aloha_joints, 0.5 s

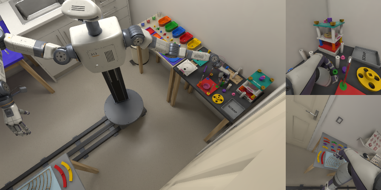R joints 41 123 -41 119 109 -46 8, 390 -487 405, 0 0 -100, 100 0 0, 96, tips 15 -12 123, 21 106 124, 4 106 125, -13 107 122, -28 104 102. L joints 0 46 52 41 66 -44 -7, 354 825 48, 52 -20 -83, -38 -92 -2, 4, tips 15 -33 124, 16 -61 125, 7 -44 71, -10 -40 63, -21 -39 57. Torso joints 791. Base. Camera 891 60 1276, -46 9 -88, 30 95 -6
[-0.007, 0.807, 0.902, 0.709, 1.150, -0.760, -0.116, 0.04, 0.015, -0.033, 0.124, 0.016, -0.061, 0.125, 0.007, -0.044, 0.071, -0.010, -0.040, 0.063, -0.021, -0.039, 0.057, 0.720, 2.144, -0.711, 2.083, 1.898, -0.805, 0.143, 1.00, 0.015, -0.012, 0.123, 0.021, 0.106, 0.124, 0.004, 0.106, 0.125, -0.013, 0.107, 0.122, -0.028, 0.104, 0.102, 0.791, 0.000, 0.000, 0.000]

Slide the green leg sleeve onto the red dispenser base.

[-0.125, 0.862, 0.952, 0.928, 1.125, -0.921, 0.056, 0.00, 0.016, -0.045, 0.121, 0.017, -0.050, 0.122, 0.007, -0.044, 0.066, -0.010, -0.040, 0.058, -0.021, -0.040, 0.053, 0.719, 2.143, -0.710, 2.083, 1.898, -0.806, 0.143, 1.00, 0.015, -0.012, 0.123, 0.021, 0.106, 0.124, 0.004, 0.106, 0.125, -0.013, 0.107, 0.122, -0.028, 0.104, 0.102, 0.791, 0.000, 0.000, 0.000]
